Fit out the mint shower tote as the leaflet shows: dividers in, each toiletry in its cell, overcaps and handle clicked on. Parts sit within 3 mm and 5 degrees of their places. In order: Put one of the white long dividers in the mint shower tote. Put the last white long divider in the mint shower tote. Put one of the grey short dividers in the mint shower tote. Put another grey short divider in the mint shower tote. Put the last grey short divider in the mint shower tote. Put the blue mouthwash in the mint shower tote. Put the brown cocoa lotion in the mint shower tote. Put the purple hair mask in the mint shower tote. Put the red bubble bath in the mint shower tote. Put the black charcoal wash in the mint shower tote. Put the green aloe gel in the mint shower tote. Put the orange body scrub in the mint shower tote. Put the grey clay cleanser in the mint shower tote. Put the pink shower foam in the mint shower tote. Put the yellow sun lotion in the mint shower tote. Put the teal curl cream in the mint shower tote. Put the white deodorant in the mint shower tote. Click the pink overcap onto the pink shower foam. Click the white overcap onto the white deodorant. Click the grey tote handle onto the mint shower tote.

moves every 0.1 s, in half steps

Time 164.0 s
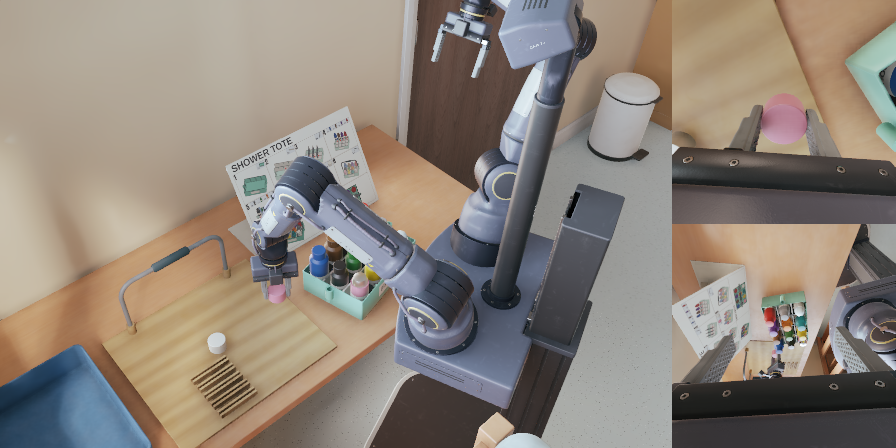C544 R580737635476592470578500437110e629685582 L467834530499600500598500518045e491713493

L536384499
L559396501
L588424502
L613456502
L624476501
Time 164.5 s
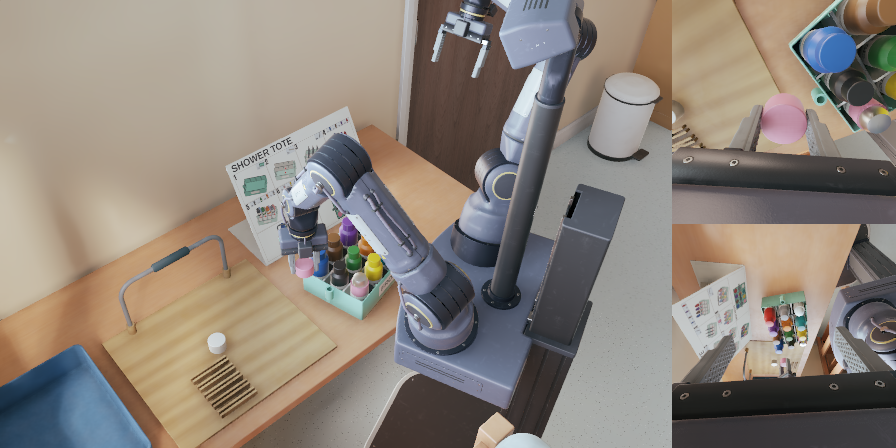C544 R580737635476592470578500437110e629685582 L489813531499600500598501518045e507695485

L628480502
L620482502
L613484502
L587488499
L561492499
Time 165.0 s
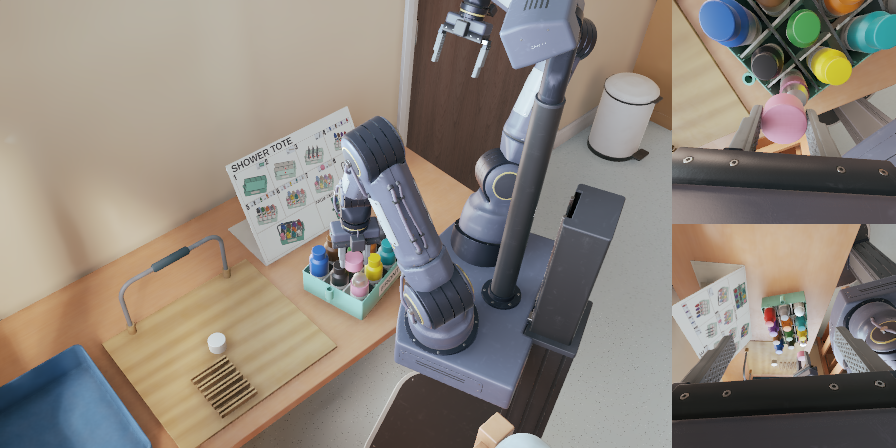C544 R580737635476592470578500437110e629685582 L517809532499600500598501518045e522687487

L530496499
hold
hold
hold
L501524498
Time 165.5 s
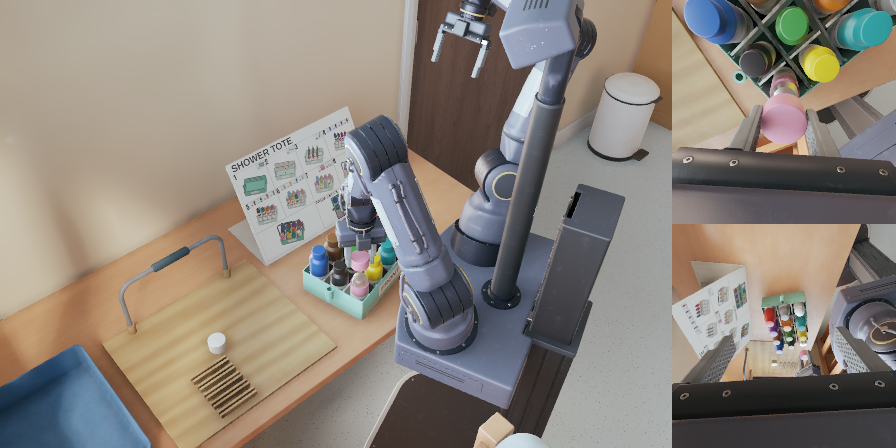C544 R580737635476592470578500437110e629685582 L519809532500600500598500518045e523686487

L503548499
L501552498
L501542498
L501530496
L501522496
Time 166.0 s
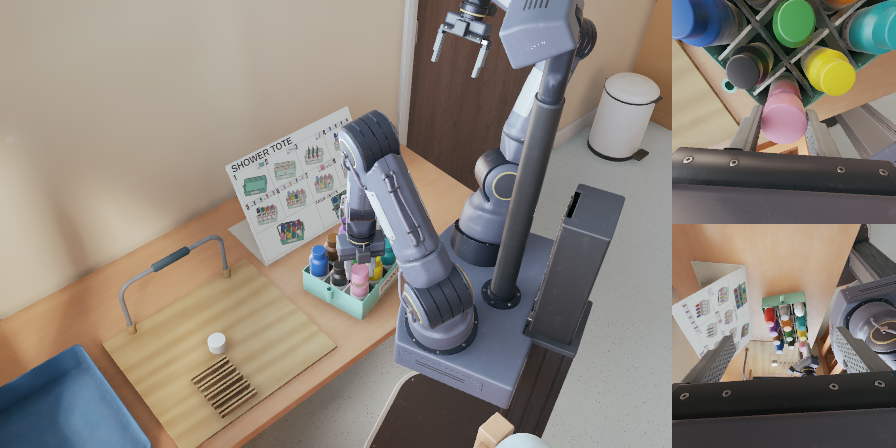C544 R580737635476592470578500437110e629685582 L519821532500600500598500518045e521691499

L501518498
L501518498
L501518498
L501518498
hold
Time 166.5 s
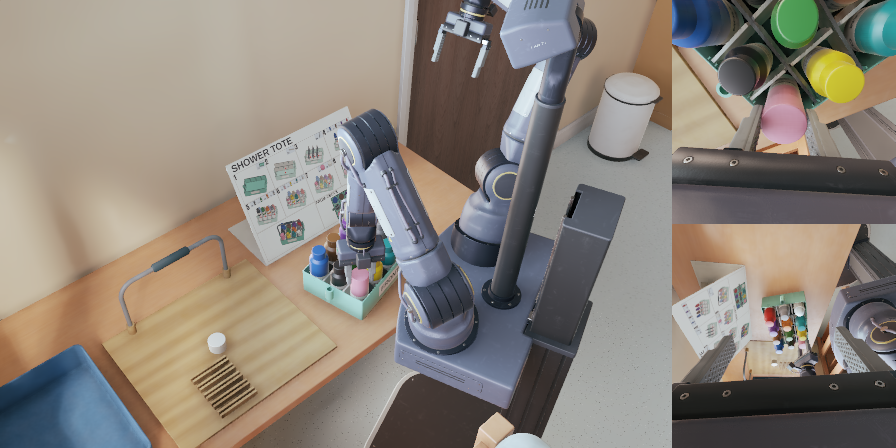C544 R580737635476592470578500437110e629685582 L519825532500600500598500518045e520694503

hold
hold
L499502497
L499496497
L501490498
L501486496
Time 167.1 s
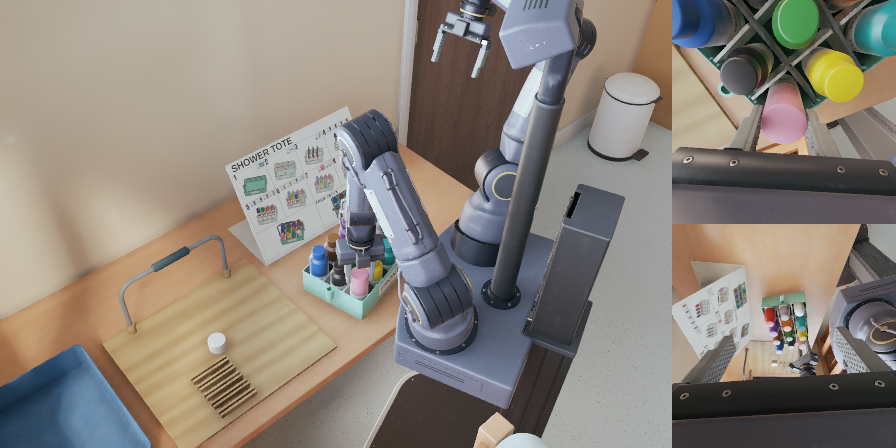C544 R580737635476592470578500437110e629685582 L519824532500600500598500518045e520693502

L501488496
hold
L501498498
hold
L501500498
L501504496
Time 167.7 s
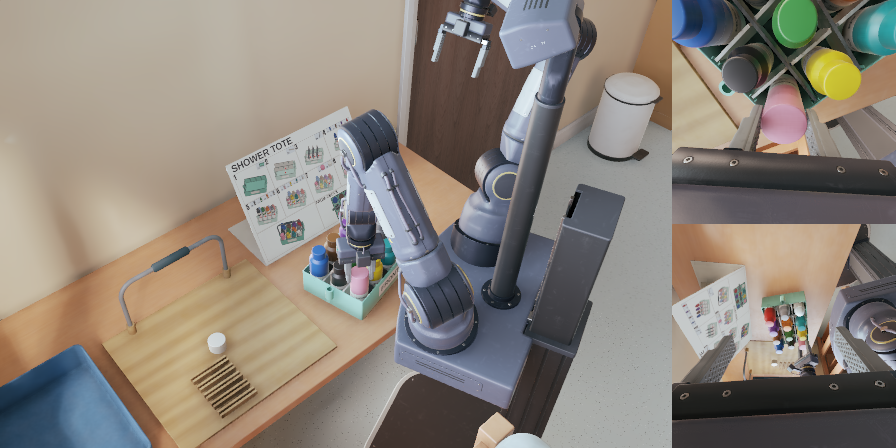C544 R580737635476592470578500437110e629685582 L519823532500600500598500518045e520693501

L501510496500500500511
hold
L501502498
hold
hold
hold
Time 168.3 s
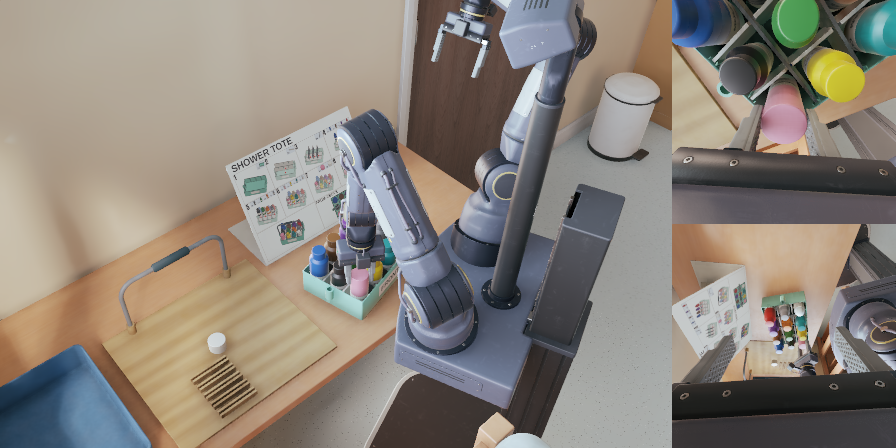C544 R580737635476592470578500437110e629685582 L519825532500600500598500518046e520694503

hold
hold
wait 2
L501470496
L494442494
L461434483
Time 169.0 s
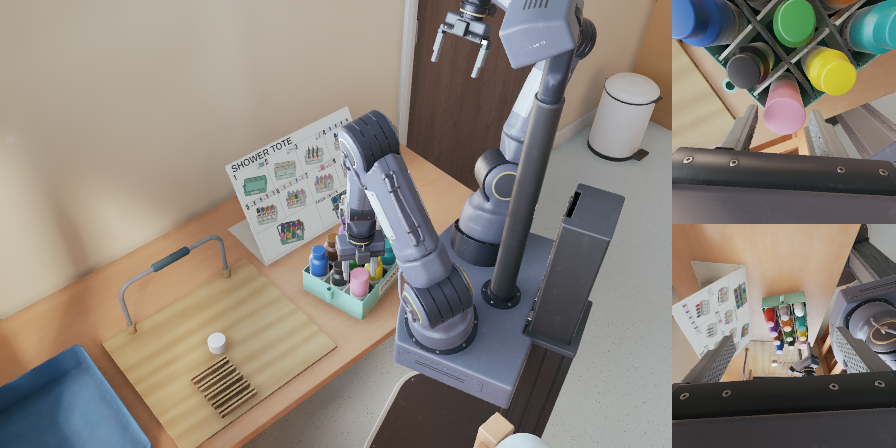C544 R580737635476592470578500437110e629685582 L519819532500600500598500518056e521690496

L427446472500500500508
L401476463
L386504456
L380518454
L382520455
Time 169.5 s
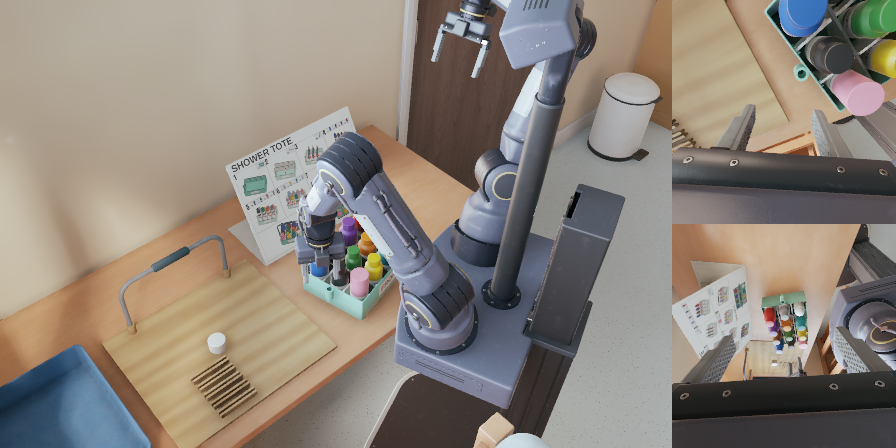C544 R580737635476592470578500437110e629685582 L492814522500600500598500518064e510691480

L382522455
L380524454
L382526455
L384526455
L384528455
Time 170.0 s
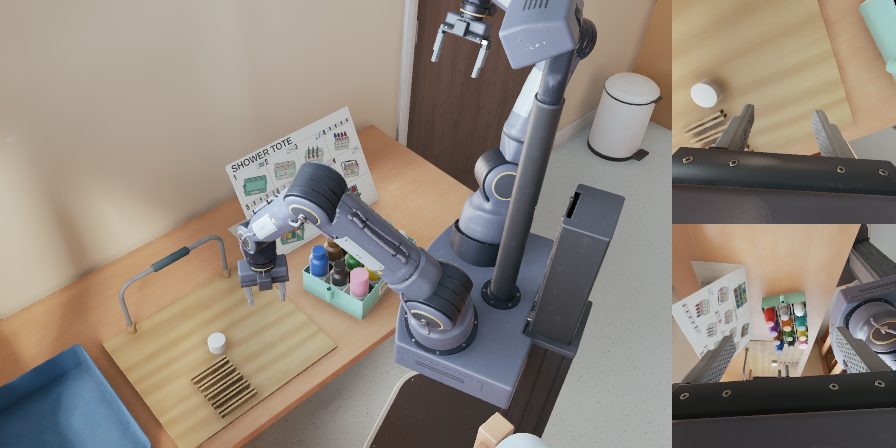C544 R580737635476592470578500437110e629685582 L460821510501600500598499518064e496703473

L385532458
L393538460
L404544464
L431544473
L461538485
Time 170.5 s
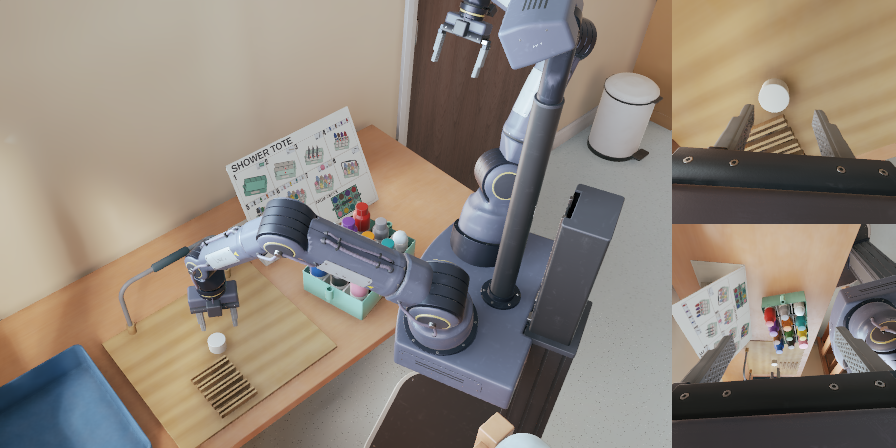C544 R580737635476592470578500437110e629685582 L434832500501600500598499518064e483720470

L485522495
hold
hold
L503498499
hold
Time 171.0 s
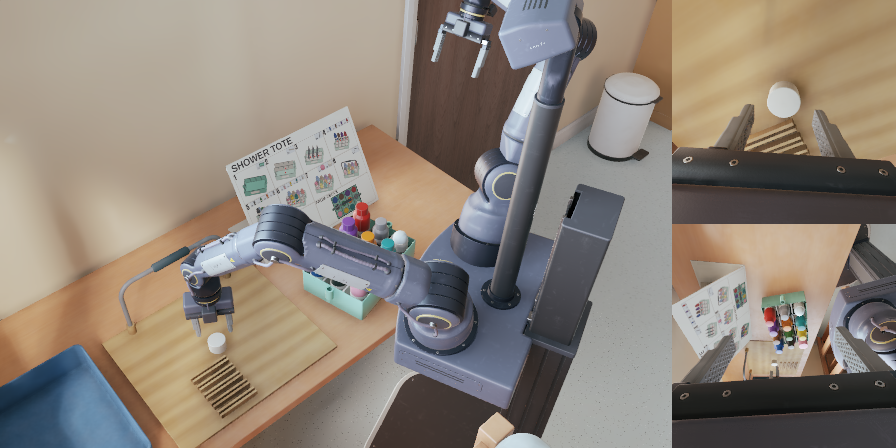C544 R580737635476592470578500437110e629685582 L432835499500600500598500518064e481722470

hold
L501528498
L501558496
L501566496
L501552498500500500468
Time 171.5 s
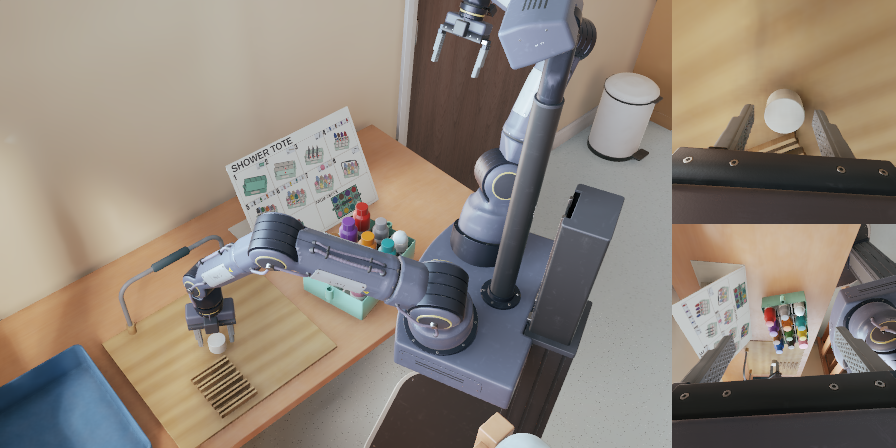C544 R580737635476592470578500437110e629685582 L432846499500600500598500518064e478729471

L503530499
hold
hold
hold
hold
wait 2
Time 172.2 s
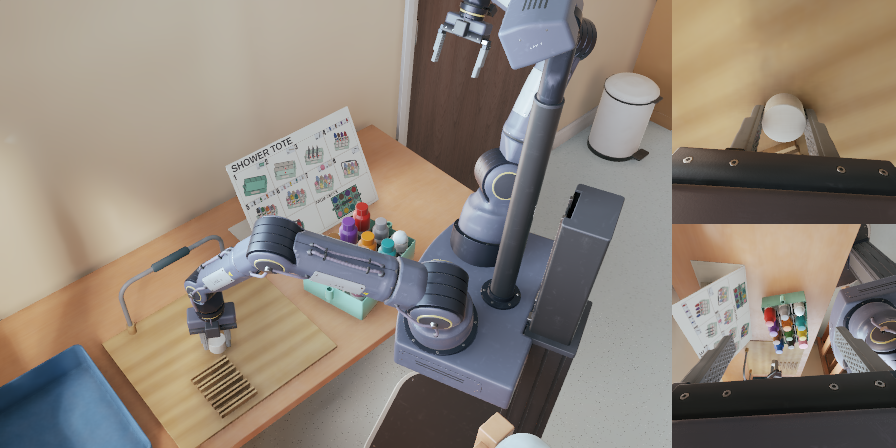C544 R580737635476592470578500437110e629685582 L432848499500600500598500518043e477731472

L500470500
L504438501
L513408506
L525394513
L546394526
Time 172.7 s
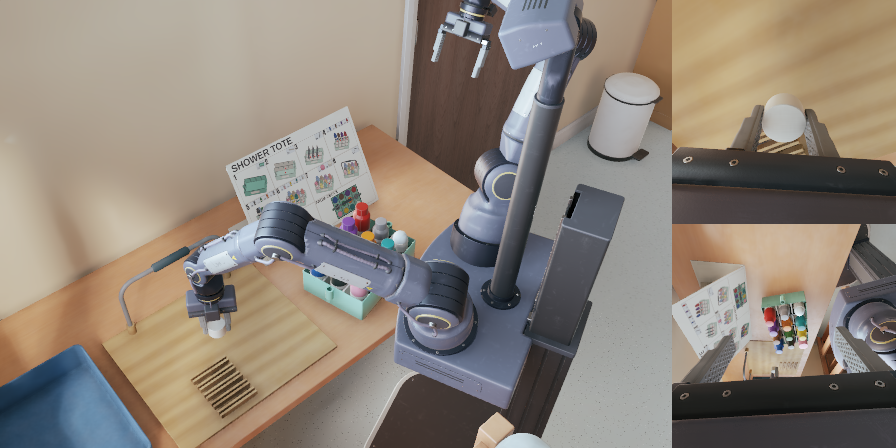C544 R580737634476592470578500437110e629685582 L434831500500600500598500518043e483719470

L567404539
L584426551
L595450557
L602468561
L605478564
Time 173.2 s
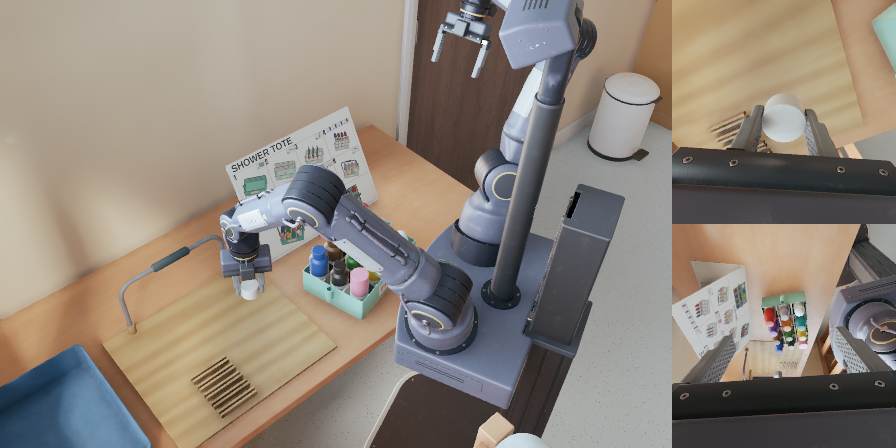C544 R580737635476592470578500437110e629685582 L457813515500600500598501518043e497701474

L609482566
L609484566
L607484565
L609484566
L609486566
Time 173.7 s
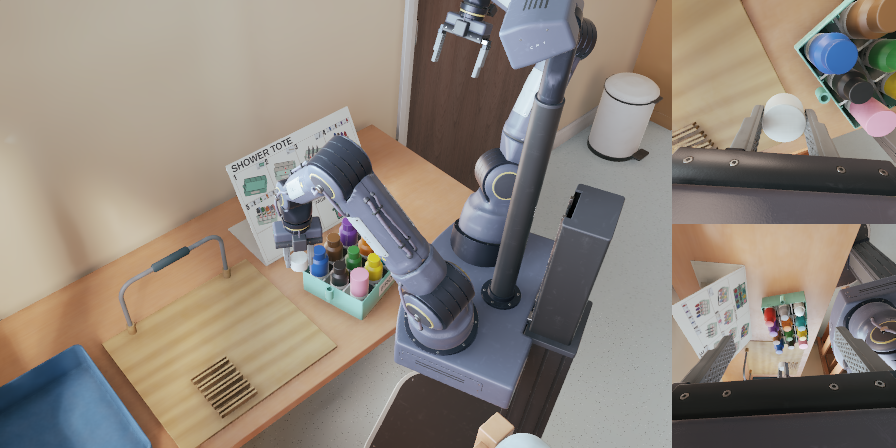C544 R580737635476592470578500437110e629685582 L485809533500600500598501518043e508693484

L609488566
L608488563
L608488563
L607488565
L605490564
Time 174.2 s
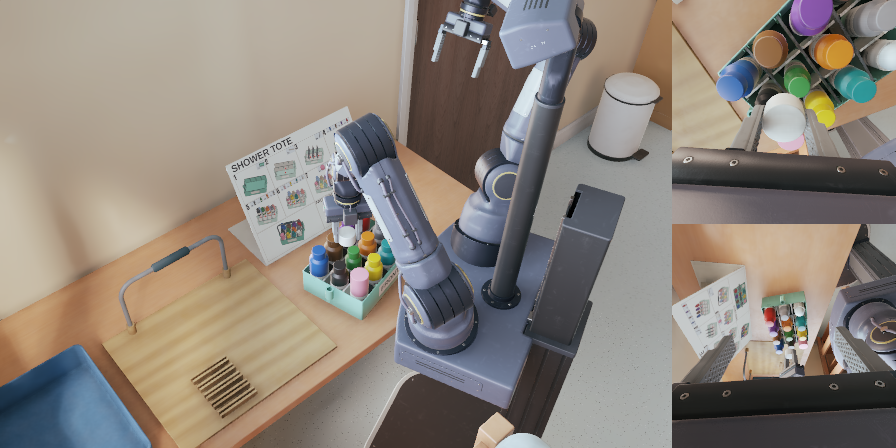C544 R580737635476592470578500437110e629685582 L514806551500600499598500519043e520691497

L609492566
L609496564
L604502560
L594510554
L567518539
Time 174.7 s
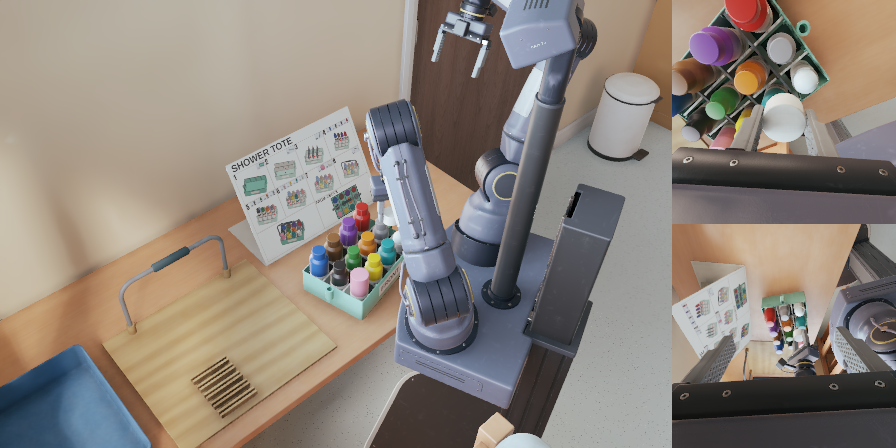C544 R580737635476592470578500437110e629685582 L542806569500600499598500518043e534694513

L539524523
L518516510
L506506500
hold
hold
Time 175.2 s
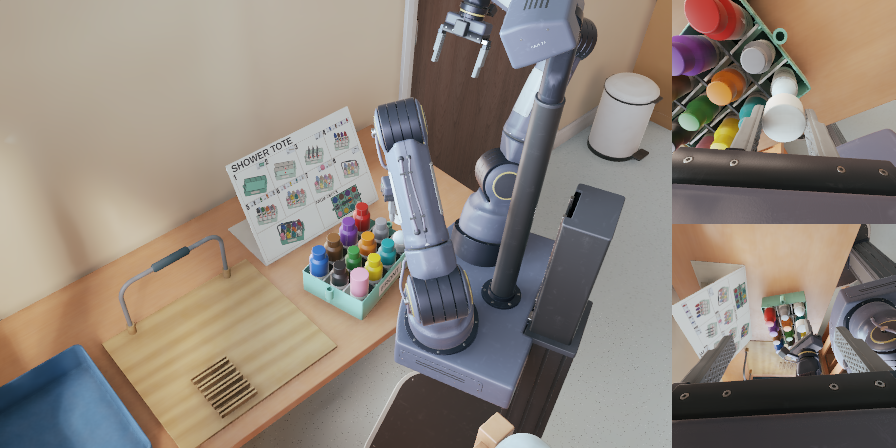C544 R580737635476592470578500437110e629685582 L547810572500600500598500518043e536696517

L501528498
L501556498
L501560496
L501548496
L501538496
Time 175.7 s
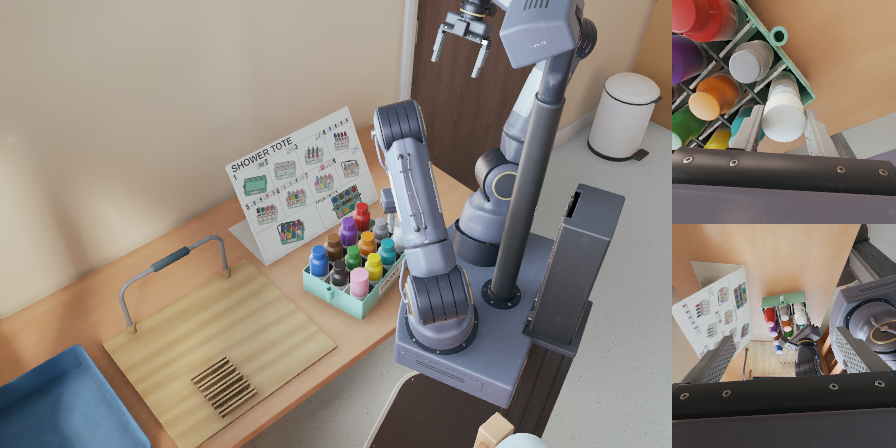C544 R580737635476592470578500437110e629685582 L547821572500600500598500518043e537702524

L501526498
L501520498
L499520496
L501520498
L501518498
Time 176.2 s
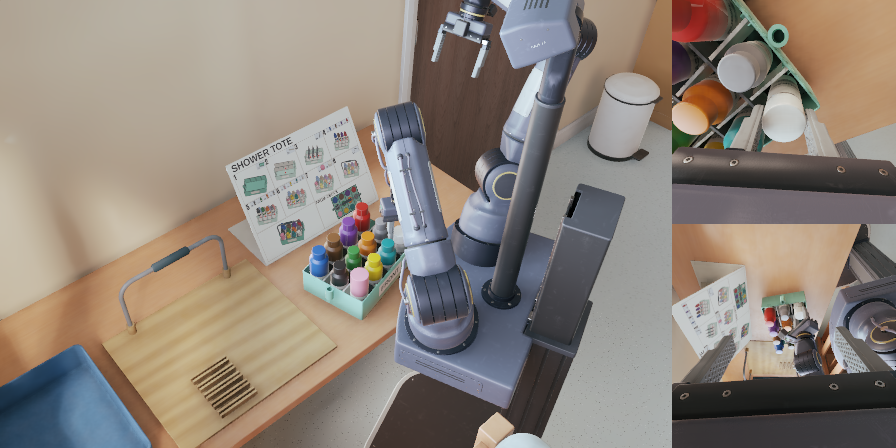C544 R580737635476592470578500437110e629685582 L547828572500600500598500518043e537705528

hold
hold
hold
L499504497
L499498496
L501490496
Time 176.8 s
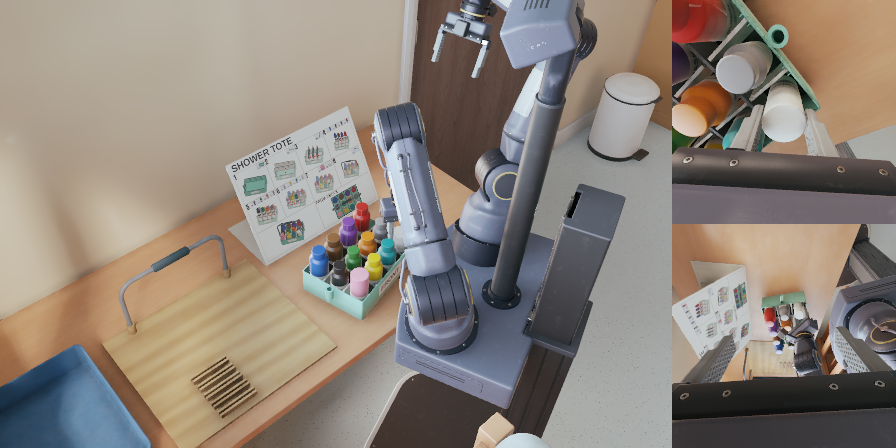C544 R580737635476592470578500437110e629685582 L547828572500600500598500518043e537706528

L501486498
L501488498
hold
hold
hold
L501504498
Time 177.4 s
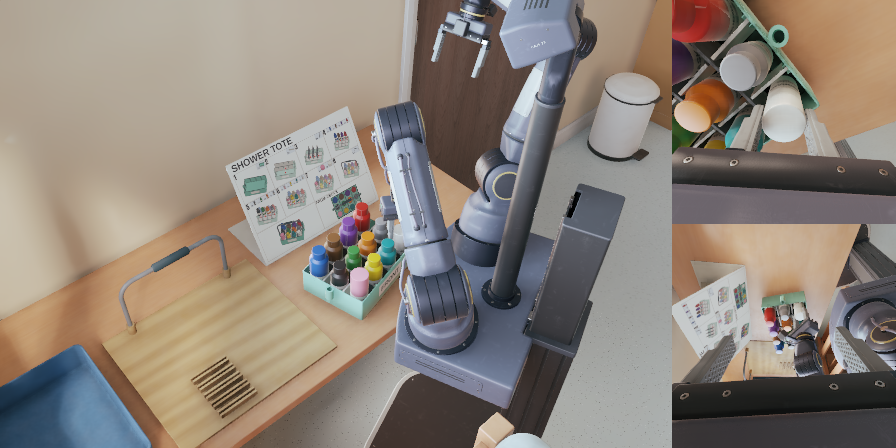C544 R580737635476592470578500437110e629685582 L547826572500600500598500518043e537704527

L501510498500498500511
L501508498
hold
hold
hold
hold
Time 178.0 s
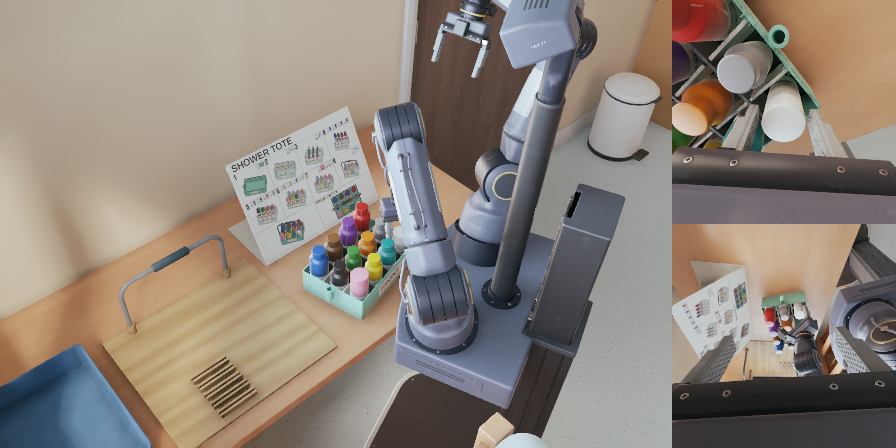C544 R580737635476592470578500437110e629685582 L547828572500600500598500519054e537705528

L501468498
L493438496502502501500
L461422485501510504500
L425428473497516508491
L396448465499522510500
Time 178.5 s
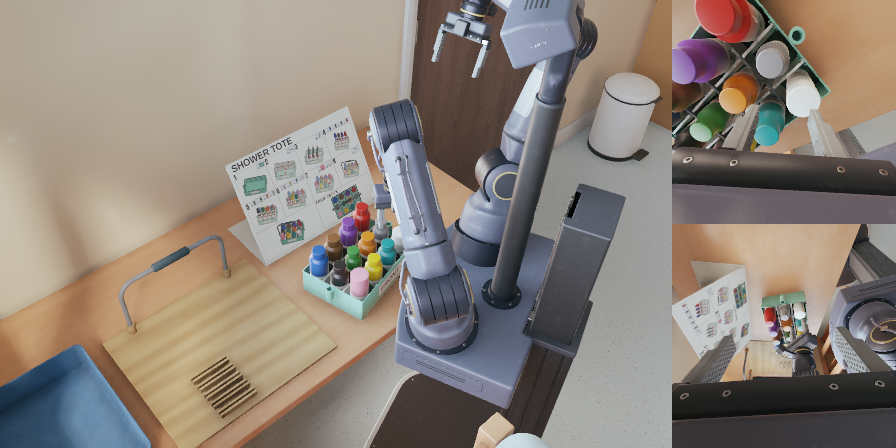C544 R580737635476592470578500437110e629685582 L539813570497600500599503513054e533697517

L379472460500526513500
L371484457499528515500
L368484458499528515500
L370484459502528513500
L368484458502526513500
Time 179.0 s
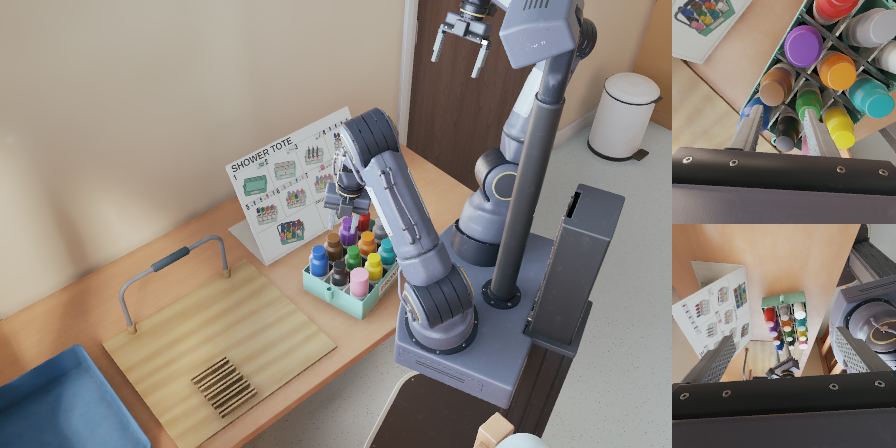C544 R580737635476592470578500437110e629685582 L504808559486599502598514487045e520694503

L370484459502526513500
L373486462504528514500
L372486462506528515500
L372488462506526515500
L370488459506526515500
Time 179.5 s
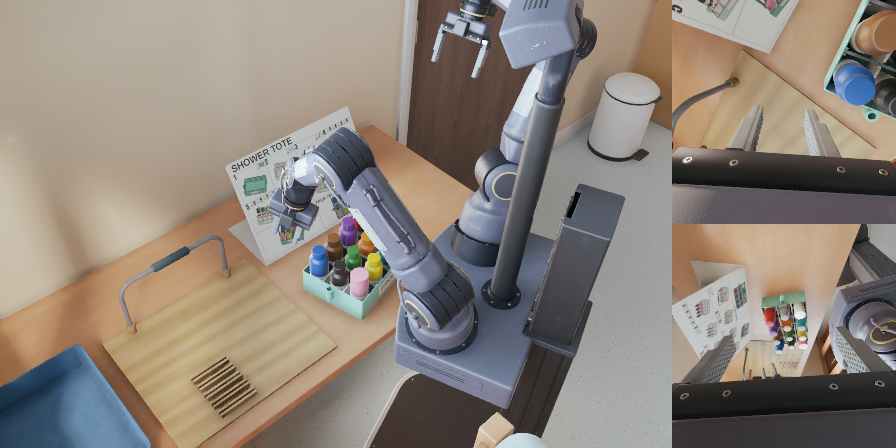C544 R580737635476592470578500437110e629685582 L469804549475596510589527464045e508696489

L372488462506528513500
L373488462506528513500
L372488460506528513500
L372490462509528511500
L373490462509528511500
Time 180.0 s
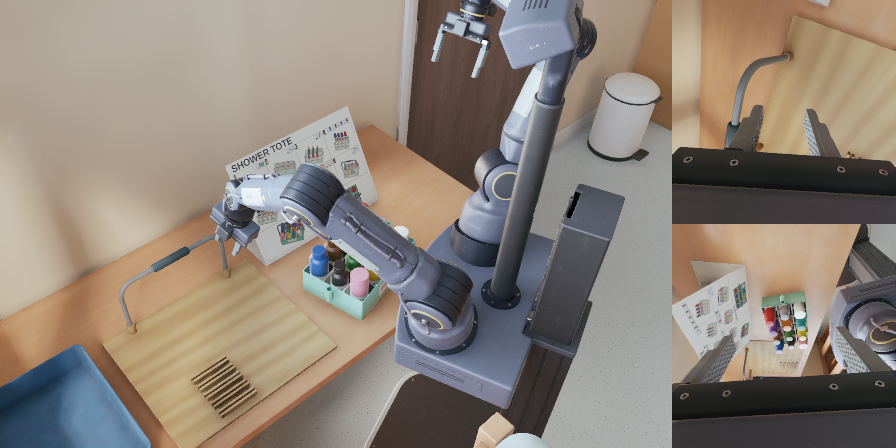C544 R580737635476592470578500437110e629685582 L435802539470592523574538445045e494705474

L375490463509526511500
L387490467509524509500
L412492473508520507500
L439494482506514506500
L471496492
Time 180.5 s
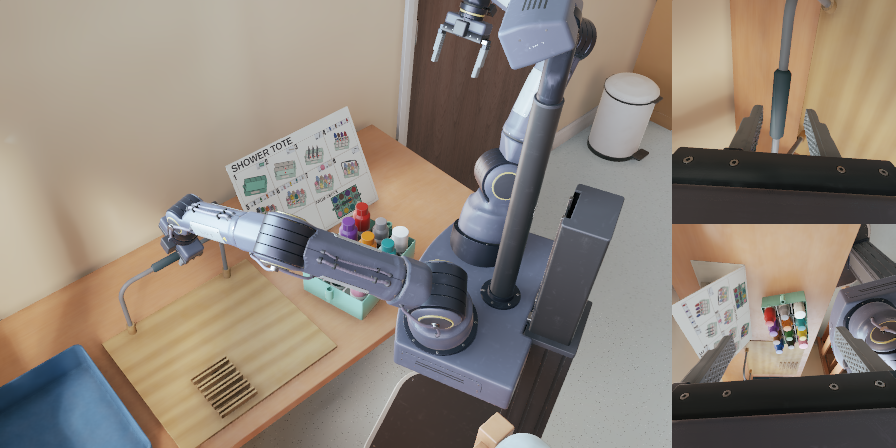C544 R580737634476592470578500437110e629685582 L408800530469588536559547434045e482720463

L492498497501502503500
hold
L503498499
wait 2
L503498499
L504498499
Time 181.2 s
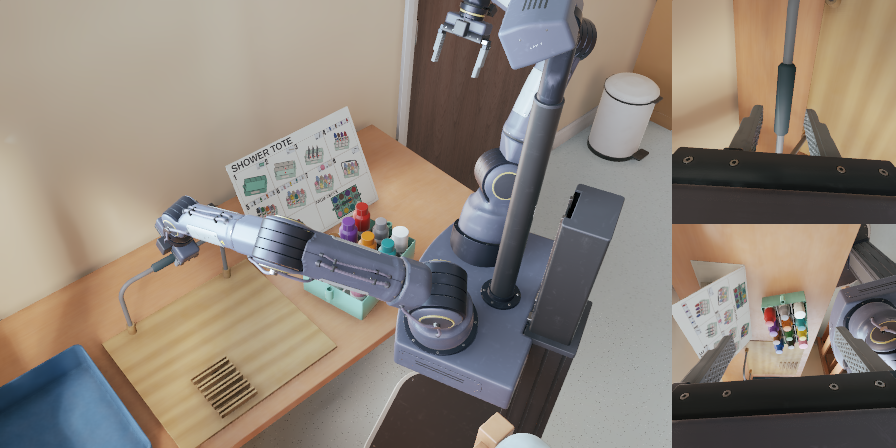C544 R580737635476592470578500437110e629685582 L407800530468588536558548434045e482721462

hold
hold
hold
L494514504
L487532513
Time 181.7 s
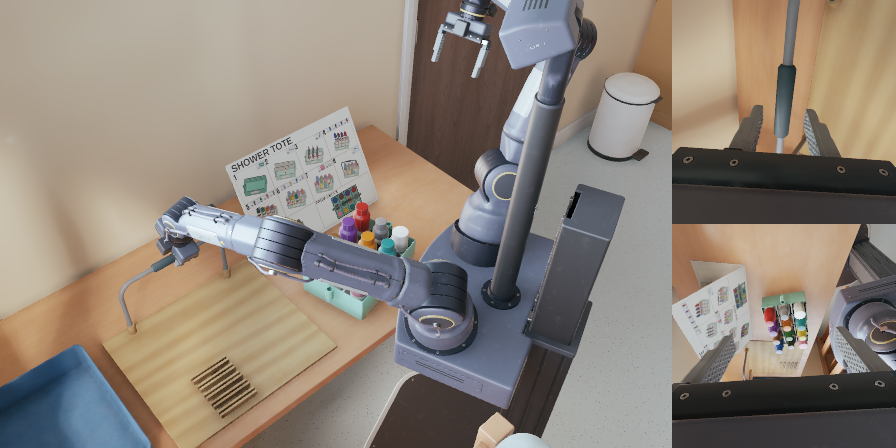C544 R580737635476592470578500437110e629685582 L406802531468588536558548434045e482722463

L484546518
L483548520
L486542516
L492530512500500500460
L496514505500500500460
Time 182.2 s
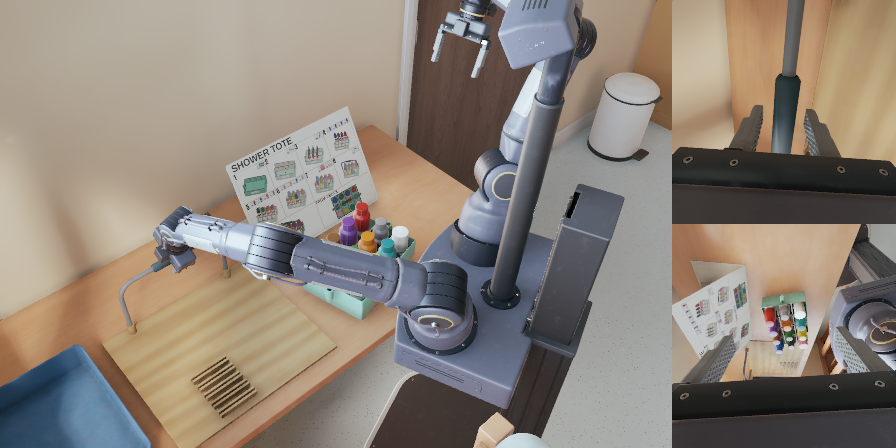C544 R580737635476592470578500437110e629685582 L402813536469588536558548434045e477731468

L500502500500500500460
hold
hold
L501498498500500500468
hold
hold
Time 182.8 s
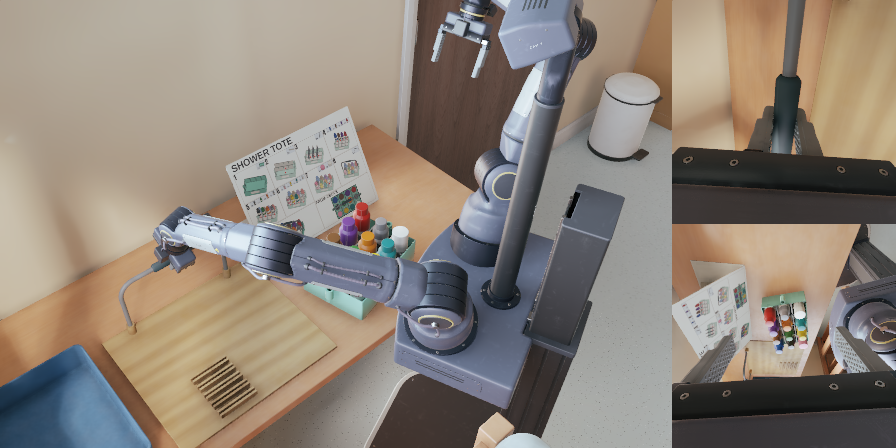C544 R580737635476592470578500437110e629685582 L402813536469588536558548434021e477732469

hold
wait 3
L503468499
L503434499
L504402499
L506382500
